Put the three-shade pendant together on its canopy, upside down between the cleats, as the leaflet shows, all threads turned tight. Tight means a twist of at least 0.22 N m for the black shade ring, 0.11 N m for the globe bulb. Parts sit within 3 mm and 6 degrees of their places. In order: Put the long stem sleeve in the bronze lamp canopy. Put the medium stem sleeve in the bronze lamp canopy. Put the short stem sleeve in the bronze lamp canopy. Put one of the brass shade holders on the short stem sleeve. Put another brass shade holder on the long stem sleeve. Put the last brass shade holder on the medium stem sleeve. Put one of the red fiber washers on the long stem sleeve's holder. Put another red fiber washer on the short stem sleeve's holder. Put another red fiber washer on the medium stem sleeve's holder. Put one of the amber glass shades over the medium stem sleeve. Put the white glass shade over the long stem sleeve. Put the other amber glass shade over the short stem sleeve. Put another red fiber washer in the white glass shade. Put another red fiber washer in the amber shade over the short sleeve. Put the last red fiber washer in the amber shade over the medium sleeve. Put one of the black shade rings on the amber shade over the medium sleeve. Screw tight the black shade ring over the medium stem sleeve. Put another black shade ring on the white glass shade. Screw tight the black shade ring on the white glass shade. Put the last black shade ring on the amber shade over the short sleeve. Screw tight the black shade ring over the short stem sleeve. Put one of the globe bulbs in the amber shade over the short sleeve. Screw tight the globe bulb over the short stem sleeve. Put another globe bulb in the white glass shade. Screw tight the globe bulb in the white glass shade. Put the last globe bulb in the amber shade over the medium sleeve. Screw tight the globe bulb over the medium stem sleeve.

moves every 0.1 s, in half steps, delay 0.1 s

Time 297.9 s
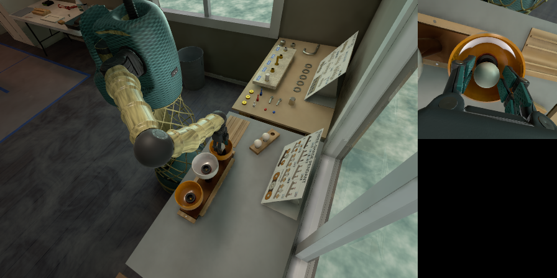C552 R492749424501600500547500588058e447622337

R500500500498460500500
R500500500500484502483
hold
hold
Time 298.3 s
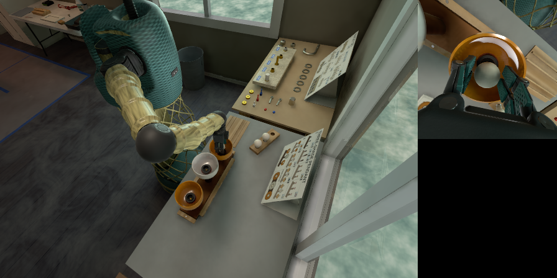C552 R492749424501600499523501597052e450618339

hold
R500498502500504500500
R500498502500536498494e487518491
R500500502502578498500e476536483
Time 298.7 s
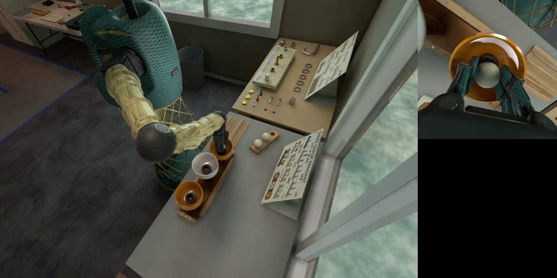C552 R492749424500600499527501596045e450618339

R500500502502602498500e472544481
R500500502502608498500e470546481
R500500502502608498500
R500500502502610496500
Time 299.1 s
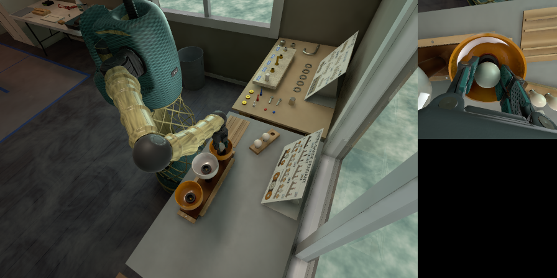C552 R492749424500600498585501553045e445626336

R502500502502610496500
R502500502502610496500
R502500502502608496500e460558482
R502500502502608496500
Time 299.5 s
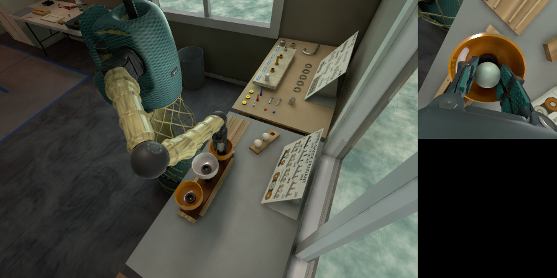C552 R492749424500600499597500475045e441631334

R500500502502608496500e467548489
R502500502500608498500
R502500502500608498500e479536494
R502500502500608498500e477540494
